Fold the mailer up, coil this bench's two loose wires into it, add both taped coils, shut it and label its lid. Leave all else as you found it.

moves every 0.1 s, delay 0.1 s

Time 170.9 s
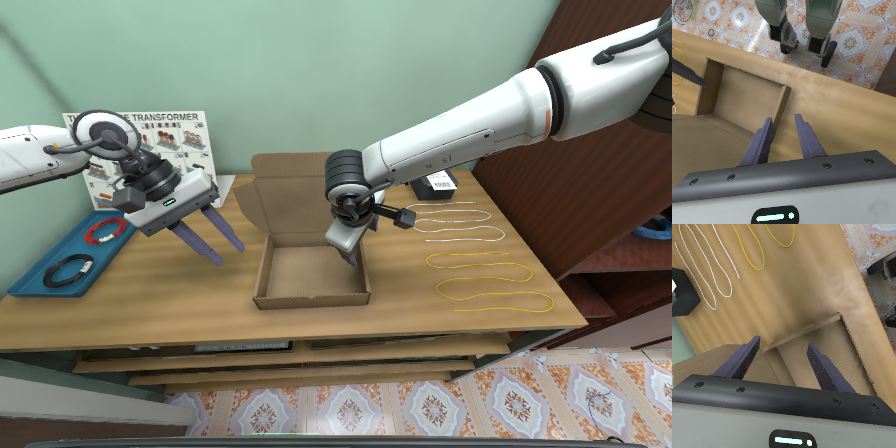C547 R518605333518594529442534426088e568505297 L444596319535593493421526445040e374529267 E500547

R528500495497530508500 L496483495491476483500
R528500495497530507500 L503484496490477482500
R528500495497530507500 L520487495487482480500
R527499495498530507500e526499491 L538489494485488477500e500505500
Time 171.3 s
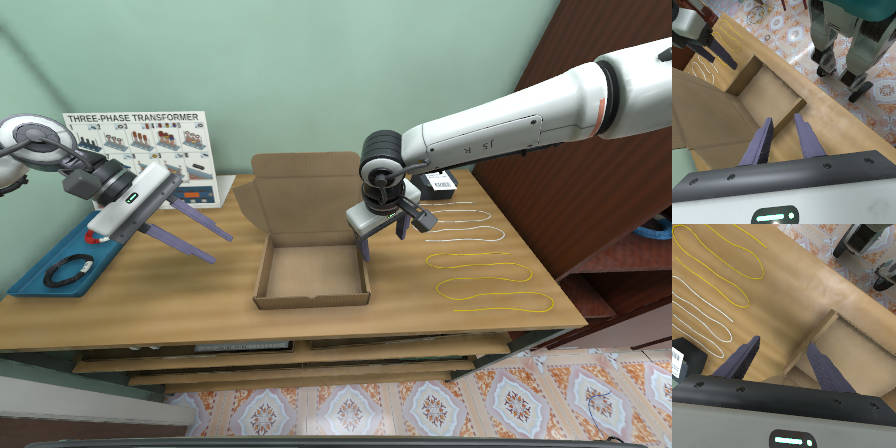C547 R530605331517597517411523459088e580506296 L444588317560580498454533418040e368532254 E500547

R527499496498530508500e527499489 L548490494484491475500e503507508
R527499496497530508500e529501488 L551490494484491474500e504511509
R527499496497530508500e529503487 L552489494484491474500
R526499496497530507500 L551489495484491474500
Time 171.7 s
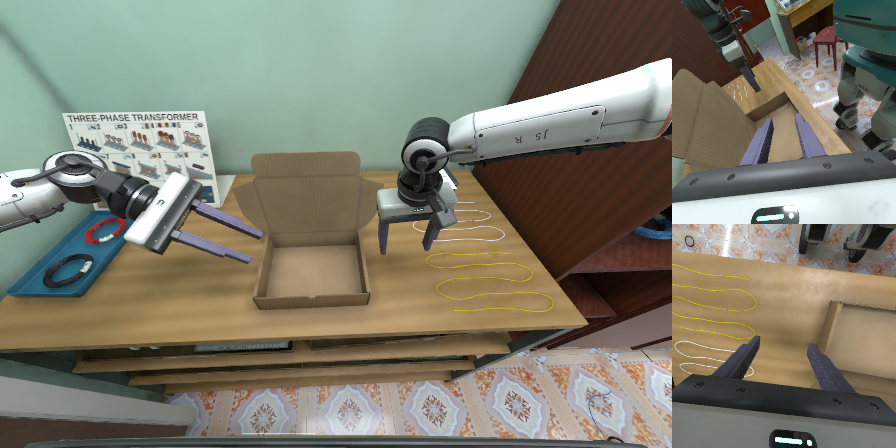C547 R543604329509599505401509509088e596506289 L468583314588546493481522404040e369537257 E500547

R527499496497530507500 L549489496484491474500
R529501498498531507500e533514483 L545489496485491476500
R535506501499531504500e530515483 L536491497488493480500
R541511504498531501500e524514485 L527494498492495485500
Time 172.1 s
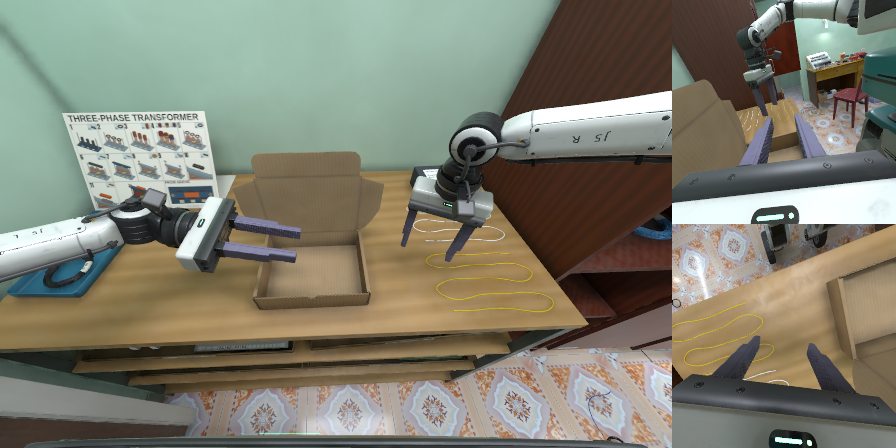C547 R554604328501600500412501548088e606510284 L485579313599515497496505400040e371545260 E500547

R543514506498531499500e521518487 L514497499496497492500
R545515507498531499500e519517487
R547516507498531499500e516515488
R547516507498531498500e515517488
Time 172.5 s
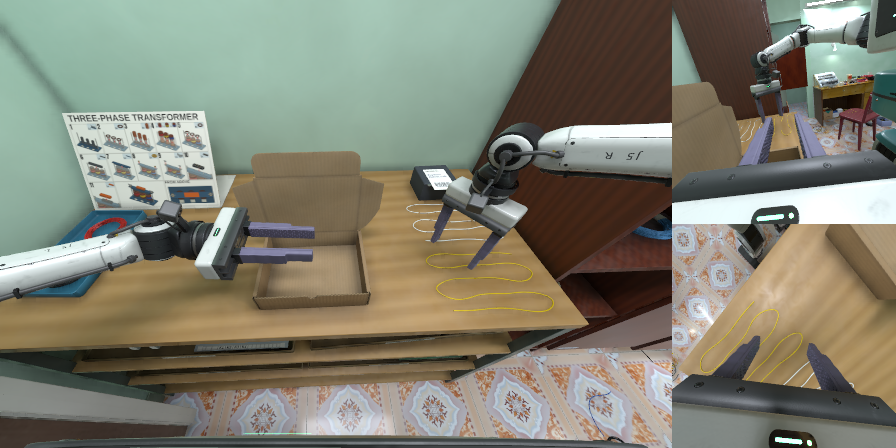C547 R573610331500600497444503583088e616517278 L490578312600505500500500400040e373550261 E500547

R545515507498530498500e512516490 L500500500
R542515506499528498500
R534512505499523498500
R525508504499517499500
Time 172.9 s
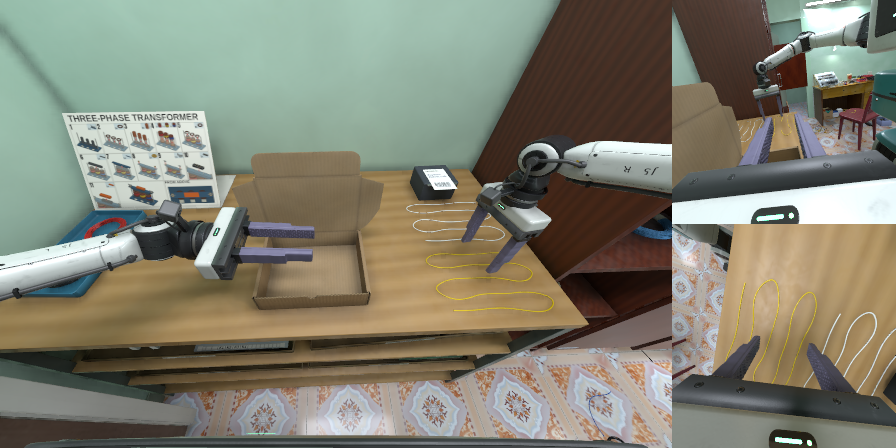C547 R592616333500600493485507599088e621523273 L490577312600505500500500400040e373550261 E500547

R513504503500509499500
hold
R500500500
hold
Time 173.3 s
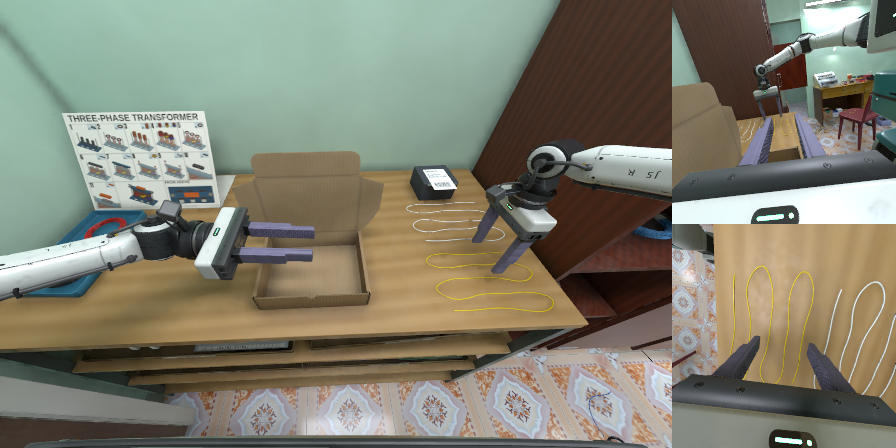C547 R597618334500600493497507600088e621525273 L490577312600505500500500400040e373550261 E500547

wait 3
L500499499
L500499498
R500499499
hold
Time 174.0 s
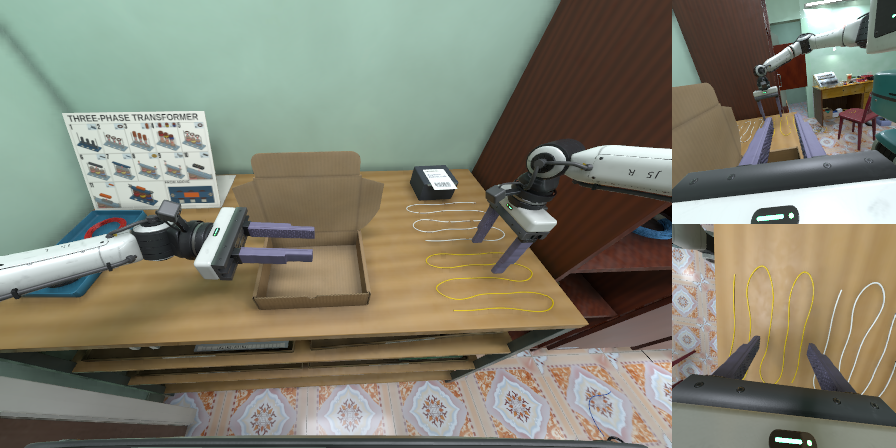C547 R597618334501600493496507600088e621525273 L490577312600505500500500400040e373550261 E500547

R500500500 L500500500
hold
R500500500500500500540
R500500500
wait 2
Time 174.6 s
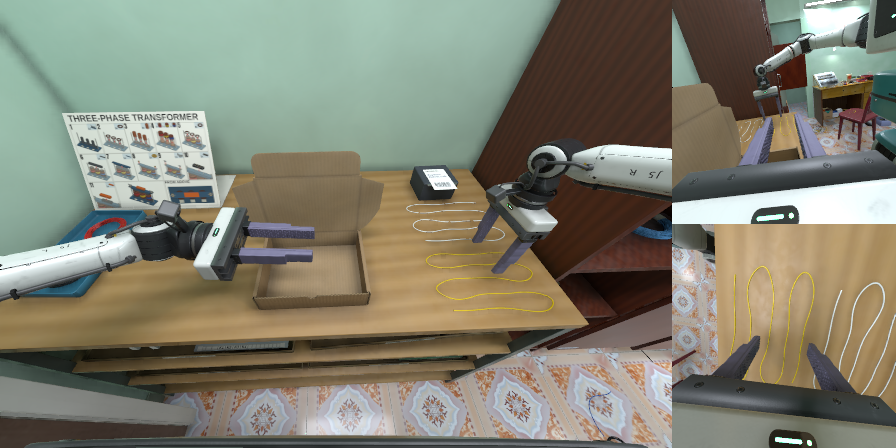C547 R597618334501600493496507600088e622524273 L490577312600505500500500400040e373550261 E500547

hold
hold
R500505500
R500515500
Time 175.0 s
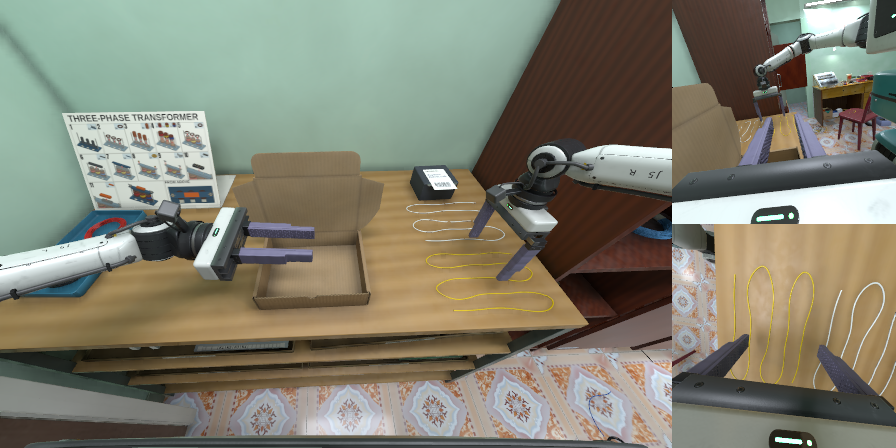C547 R597618334501600493496507600128e622524273 L490577312600505500500500400040e373550261 E500547

R500521500
R500522500
R500519500
R501515500
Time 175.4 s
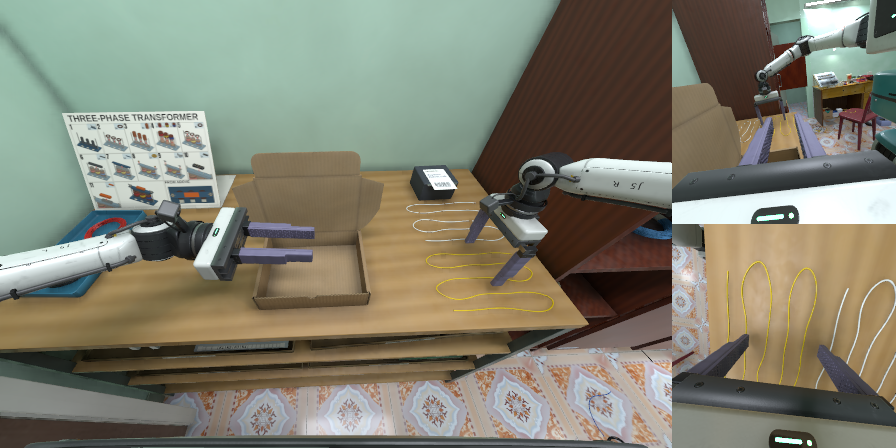C547 R597625334501600493496507600128e621528274 L490577312600505500500500400040e373550261 E500547

R501510496
R500504487
R500504477e513504483
R501503471
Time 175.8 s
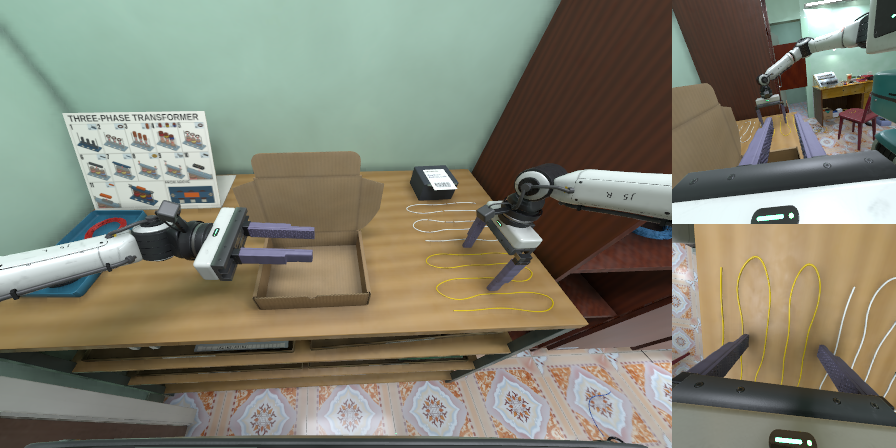C547 R597629333501600495496505600128e622529273 L490577312600505500500500400040e373550261 E500547

R502503470498500500500
R502503471
R502503473
R501503476
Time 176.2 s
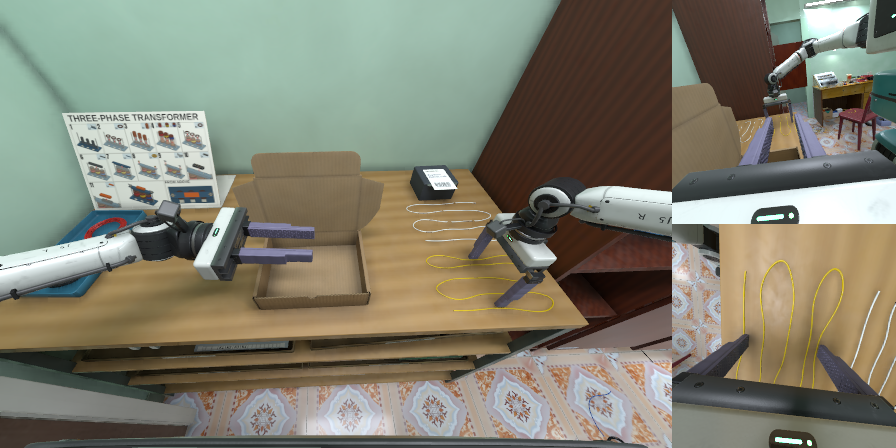C547 R598629322500600496496504600128e628530264 L490577312600505500500500400040e373550261 E500547

R501504481499500500500
R501507486501500500500
R501508491501500500500
R500506493499500500500
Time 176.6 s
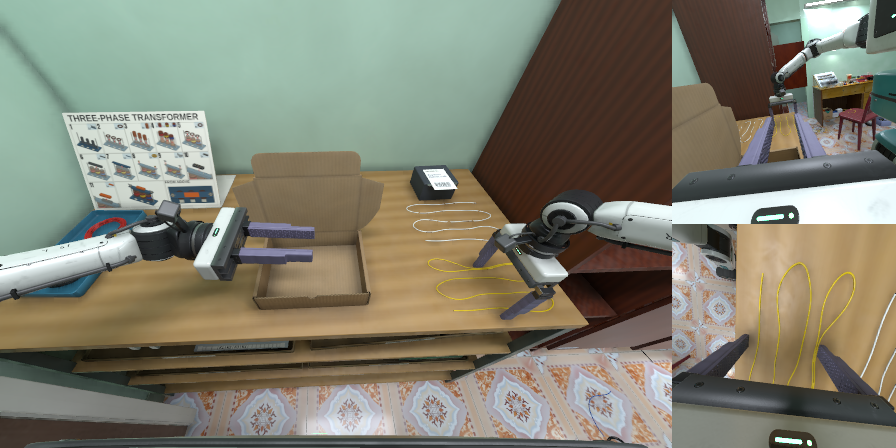C547 R598630316500600500496500600128e631531257 L490577312600505500500500400040e373550261 E500547

hold
hold
hold
hold
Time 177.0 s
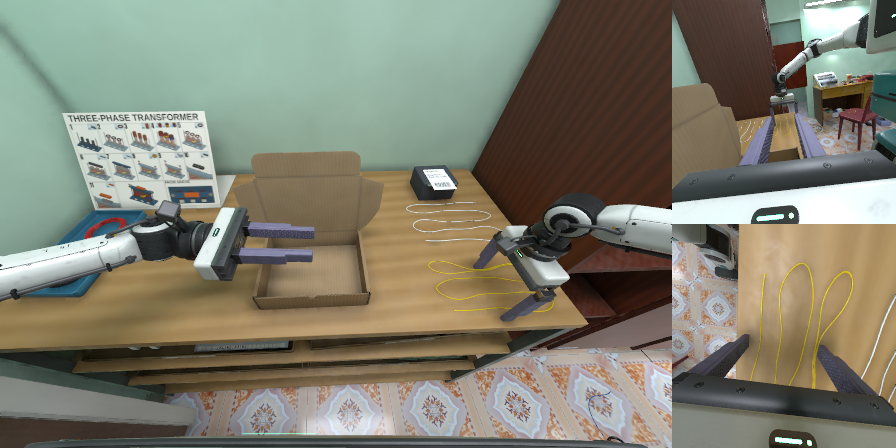C547 R598630316500600500496500600128e632531257 L490577312600505500500500400040e373550261 E500547

R501506497
R501506497499500500460
R501506497499500500460
R501506497499500500460
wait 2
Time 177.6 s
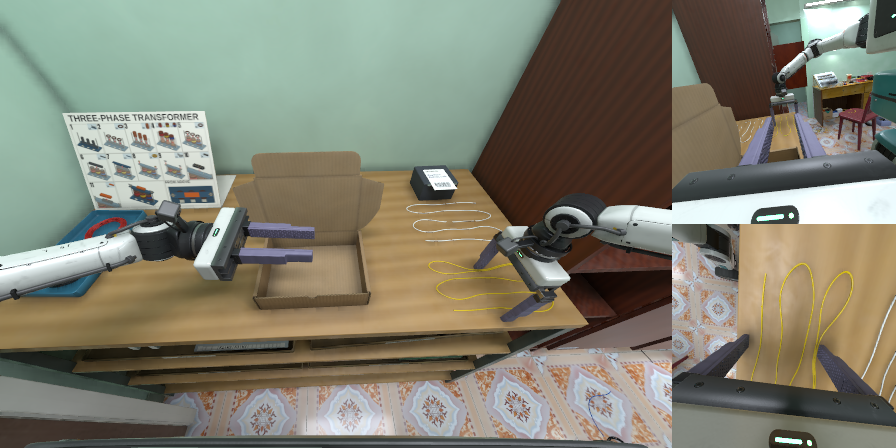C547 R598630316500600500496500600127e632531257 L490577312600505500500500400040e373550261 E500547

R500506499499500500460
R500506499499500500460
R500506499499500500460
R500506499499500500460
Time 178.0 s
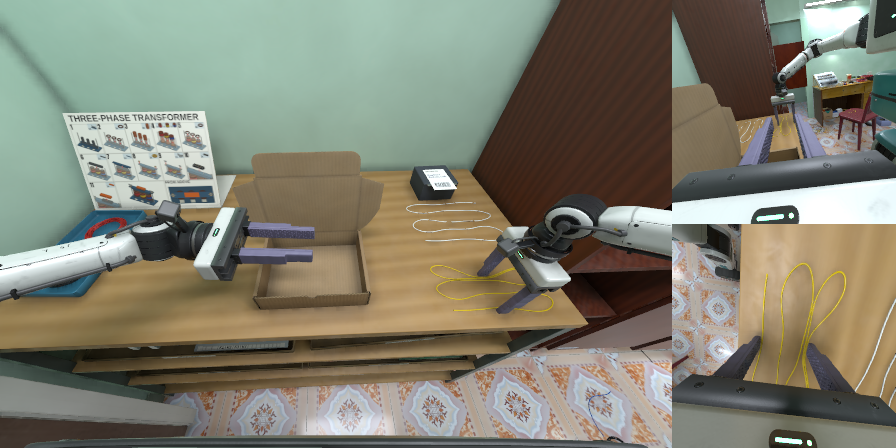C547 R598630315500600500496500600086e632531256 L490577312600505500500500400040e373550261 E500547

R501506499499500500490
R501506497499500500490
R501506497499500500490
R501506497499500500490
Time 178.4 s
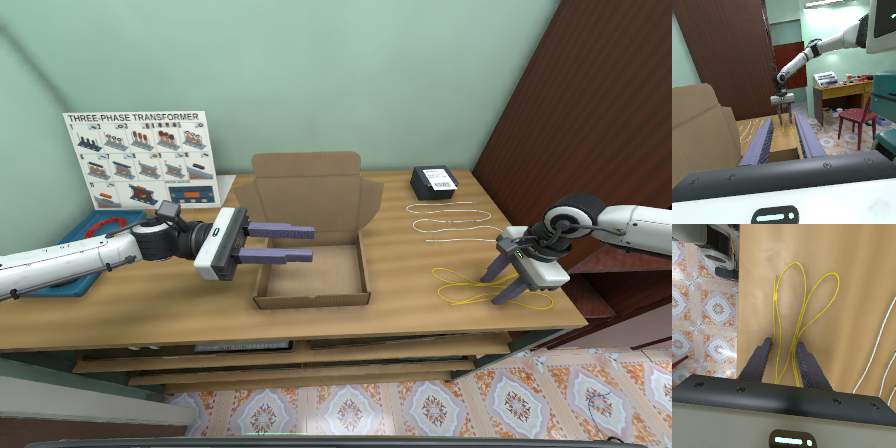C547 R598630316500600500496500600047e632531257 L490577312600505500500500400040e373550261 E500547

hold
R501506498499500500490
R501506498499500500490
R501506499499500500490
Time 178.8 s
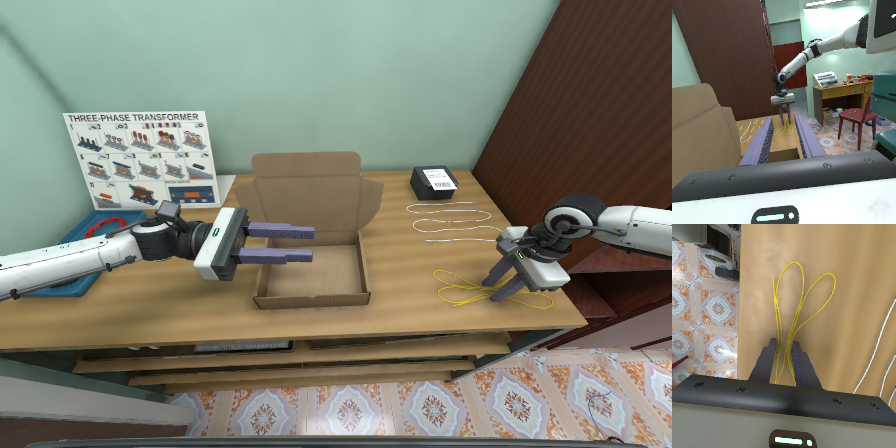C547 R598630315500600500496500600028e632531257 L490577312600505500500500400040e373550261 E500547

R501506499499500500490
R501506498499500500491
R501506498499500500491
R501506498499500500494
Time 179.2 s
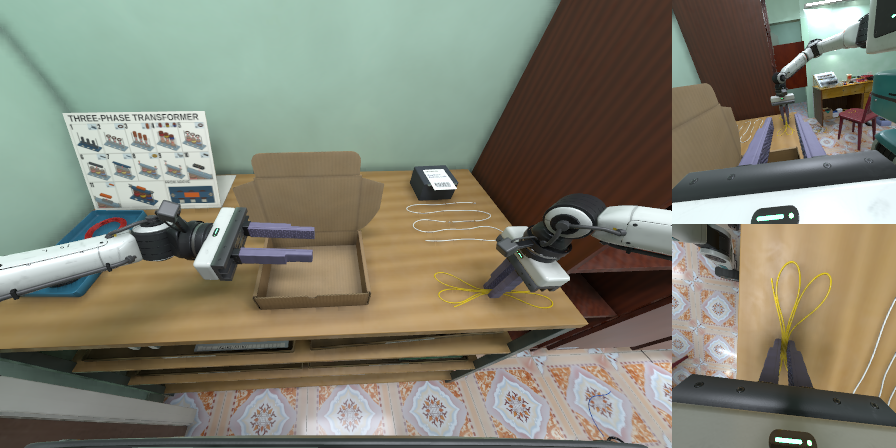C547 R598630316500600500496500600013e632531257 L490577312600505500500500400040e373550261 E500547

R501506498499500500494
R501506498499500500495
R501506498499500500495
R501506498499500500495
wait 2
R501499498 L512500501500500500532
R501493498 L525500502
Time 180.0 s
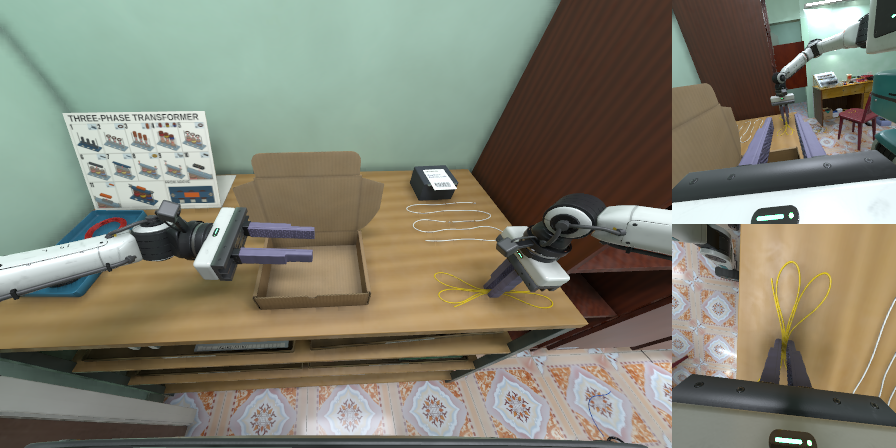C547 R598630315500600500496500600011e632531256 L491577312600505500500500400040e374550262 E500547

R501486500 L536500502
R500481499 L541500502e520508526
R499473499 L544500501e523508527
R500464500 L542500501e523509524
